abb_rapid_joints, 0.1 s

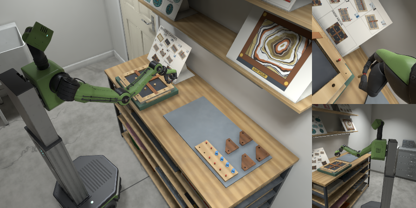R joints 48 11 64 -70 -11, 728 -300 121, 8 -26 -96, 100 2 8, 0, tips 18 36 106, 20 54 108, 6 44 63, -10 42 56. Torso joints 739. Base. Camera -326 -1250 1294, 49 53 -70, 69 -72 -6
MoveAbsJ [48.3,11.4,64.0,-69.7,-11.0], vmax, fine, tool0;
g_MoveTo 0.0;
Set_thumb [18.1,35.8,105.6];
Set_index [20.2,53.9,107.6];
Set_middle [6.5,44.4,62.6];
Set_ring [-10.0,42.4,56.3];
Set_torso [738.9];
Set_base [0.0,0.0,0.0];

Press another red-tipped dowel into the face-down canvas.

MoveAbsJ [48.4,11.5,63.3,-69.3,-11.0], vmax, fine, tool0;
Set_thumb [19.0,42.6,102.3];
Set_index [20.6,47.2,104.0];
Set_middle [6.5,44.4,62.5];
Set_ring [-10.0,42.5,56.3];
Set_base [-7.0,-0.1,2.2];
